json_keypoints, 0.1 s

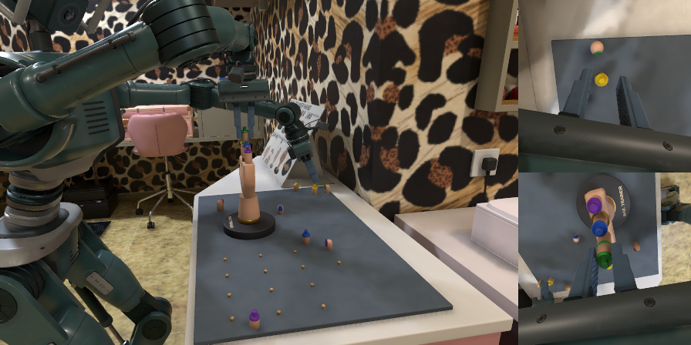R 441 -27 248, 0 0 -100, -100 0 0, 17. L 673 155 68, 37 -10 -93, -26 -97 0, 30. Base. Camera 355 -815 386, 14 95 -29, 99 -16 -3
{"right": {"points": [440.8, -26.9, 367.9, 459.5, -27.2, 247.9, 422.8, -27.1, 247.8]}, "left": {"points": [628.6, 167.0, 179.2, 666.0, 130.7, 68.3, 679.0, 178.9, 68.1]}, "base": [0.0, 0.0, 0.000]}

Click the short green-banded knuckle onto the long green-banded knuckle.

{"right": {"points": [441.5, -26.3, 359.9, 451.4, -26.9, 239.8, 430.9, -26.8, 239.9]}, "left": {"points": [629.3, 167.1, 178.6, 666.5, 130.8, 67.7, 679.6, 179.0, 67.5]}}
